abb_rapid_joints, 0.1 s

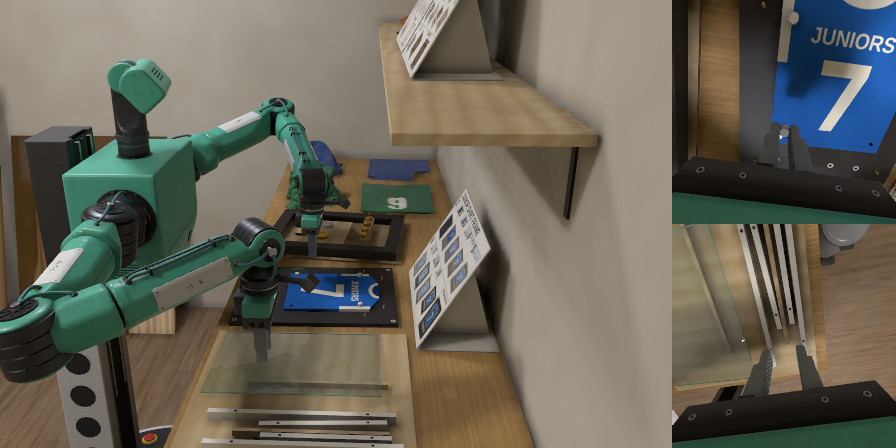R joints 81 88 -68 125 97 -100 38, 406 -442 201, -1 1 -100, -1 -100 -1, 30. L joints 109 53 -117 128 91 -74 69, 444 229 98, -1 1 -100, -5 -100 -1, 11. Torso joints 599. Base. Camera 581 -1443 831, -4 93 -36, 100 4 -1
T_ROB_R: MoveAbsJ [80.7,88.0,-68.1,125.0,97.4,-100.3,38.2], vmax, fine, tool0;
T_ROB_R: g_MoveTo 30.5;
T_ROB_L: MoveAbsJ [108.7,53.0,-117.5,128.1,91.4,-74.1,69.5], vmax, fine, tool0;
T_ROB_L: g_MoveTo 11.3;
Set_torso [599.0];
Set_base [0.0,0.0,0.0];

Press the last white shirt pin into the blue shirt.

T_ROB_R: MoveAbsJ [80.5,88.1,-68.3,125.0,97.3,-100.0,38.0], vmax, fine, tool0;
T_ROB_L: MoveAbsJ [107.4,45.4,-115.6,129.4,91.4,-72.3,79.3], vmax, fine, tool0;
T_ROB_L: g_MoveTo 0.3;
Set_torso [600.5];
Set_base [0.1,0.0,0.0];
